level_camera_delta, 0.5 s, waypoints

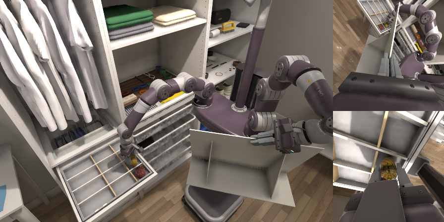R -233 904 690, 0 100 0, 36 0 93, 45. L 284 498 445, -63 65 42, 18 -41 90, 7. Base. Camera 959, -2 63 78, 100 4 0

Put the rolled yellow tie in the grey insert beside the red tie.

R500511500500500500496 L500499500500500500493
